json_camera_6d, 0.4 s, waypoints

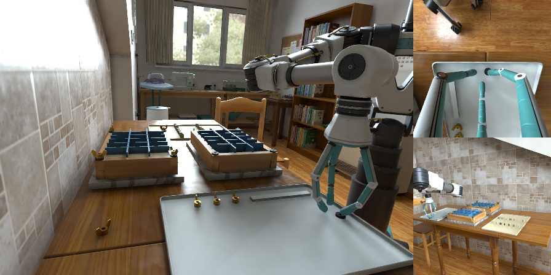R 277 149 520, -4 97 26, -25 24 -94, 30, tips 0 -21 200, 18 12 200, -18 11 200. Base. Camera 288, 5 -96 -26
{"arm": {"position": [0.277, 0.149, 0.520], "rotation": [0.967, 0.105, -0.230, -0.249, 0.239, -0.938], "gripper": 0.030, "thumb": [0.000, -0.021, 0.200], "index": [0.018, 0.012, 0.200], "middle": [-0.018, 0.011, 0.200]}, "base": [0.000, 0.000, 0.000]}

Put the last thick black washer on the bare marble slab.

{"arm": {"position": [0.291, 0.138, 0.505], "rotation": [0.967, 0.107, -0.229, -0.249, 0.239, -0.939], "gripper": 0.030, "thumb": [0.000, -0.022, 0.200], "index": [0.018, 0.011, 0.200], "middle": [-0.018, 0.011, 0.200]}, "base": [0.000, 0.000, 0.000]}
